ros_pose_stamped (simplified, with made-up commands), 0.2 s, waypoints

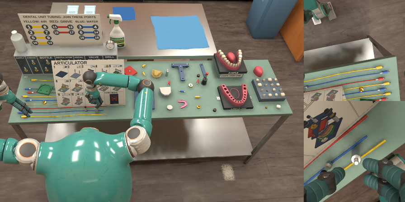R 434 -35 98, 0 1 -100, -67 -74 0, 22, tips 0 -21 146, 12 19 147, -12 19 147. L 290 327 306, -1 0 -100, 34 94 0, 126, tips 0 75 145, 12 -74 147, -12 -74 147. Base. Camera -510 -145 1387, 57 -15 -81, -17 -98 6
right_pose: {position: {x: 0.4344, y: -0.0355, z: 0.0979}, orientation: {x: -0.934, y: 0.358, z: 0.004, w: 0.003}}
right_gripper: {position: 0.0224}
right_thumb: {thumb_x: 0.0000, thumb_y: -0.0207, thumb_z: 0.1456}
right_index: {index_x: 0.0115, index_y: 0.0188, index_z: 0.1468}
right_middle: {middle_x: -0.0115, middle_y: 0.0188, middle_z: 0.1468}
left_pose: {position: {x: 0.2898, y: 0.3273, z: 0.3057}, orientation: {x: -0.175, y: -0.985, z: 0.001, w: 0.003}}
left_gripper: {position: 0.1261}
left_thumb: {thumb_x: 0.0000, thumb_y: 0.0751, thumb_z: 0.1454}
left_index: {index_x: 0.0115, index_y: -0.0740, index_z: 0.1466}
left_middle: {middle_x: -0.0115, middle_y: -0.0740, middle_z: 0.1466}
base: {forward: 0.0000, left: 0.0000, turn_left: 0.000}

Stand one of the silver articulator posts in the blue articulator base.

right_pose: {position: {x: 0.4350, y: -0.0358, z: 0.0939}, orientation: {x: -0.934, y: 0.358, z: 0.001, w: 0.002}}
right_gripper: {position: 0.0230}
right_thumb: {thumb_x: 0.0000, thumb_y: -0.0207, thumb_z: 0.1457}
right_index: {index_x: 0.0115, index_y: 0.0191, index_z: 0.1469}
right_middle: {middle_x: -0.0115, middle_y: 0.0191, middle_z: 0.1469}
left_pose: {position: {x: 0.2901, y: 0.3270, z: 0.3056}, orientation: {x: -0.176, y: -0.984, z: 0.000, w: 0.004}}
